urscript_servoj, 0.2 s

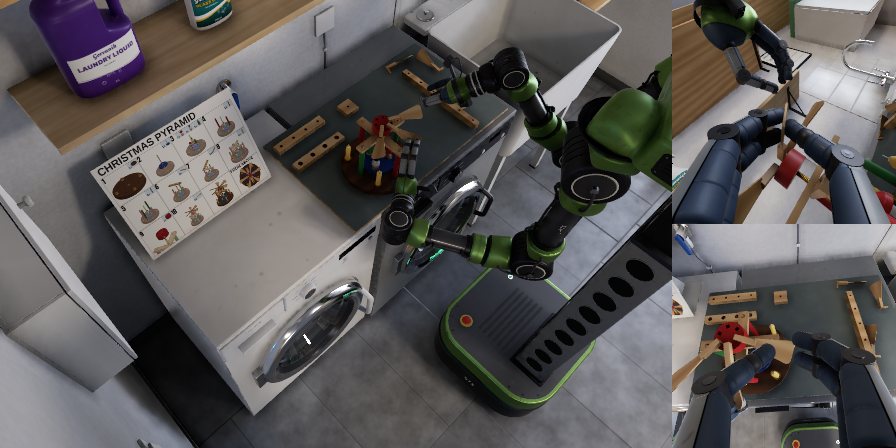R joints -42 22 122 6 -86 118, 542 124 1142, 71 0 -71, 0 -100 0, 17, tips 0 -17 145, 12 16 146, -12 16 146. L joints 32 -6 100 84 -92 -78, 498 216 1052, 51 -66 55, 18 -55 -82, 0, tips 0 7 145, 12 -7 147, -12 -7 146. Torso joints 639. Base. Camera -33 1015 2198, 37 -36 -86, -68 -73 1
servoj([-0.7364, 0.3758, 2.1330, 0.1102, -1.5085, 2.0647]) # right
rq_move(221) # right
set_thumb([0.000, -0.017, 0.145]) # right
set_index([0.012, 0.016, 0.146]) # right
set_middle([-0.012, 0.016, 0.146]) # right
servoj([0.5570, -0.1067, 1.7374, 1.4718, -1.6027, -1.3551]) # left
rq_move(255) # left
set_thumb([0.000, 0.007, 0.145]) # left
set_index([0.012, -0.007, 0.147]) # left
set_middle([-0.012, -0.007, 0.146]) # left
set_torso([0.639])
set_base([0.000, 0.000, 0.0000])

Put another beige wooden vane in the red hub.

set_thumb([0.000, -0.017, 0.146]) # right
set_middle([-0.012, 0.017, 0.146]) # right
servoj([0.5563, -0.1081, 1.7336, 1.4707, -1.6011, -1.3600]) # left
set_thumb([0.000, -0.008, 0.138]) # left
set_index([0.012, 0.008, 0.140]) # left
set_middle([-0.012, 0.006, 0.141]) # left
set_base([0.000, 0.000, -0.0001])
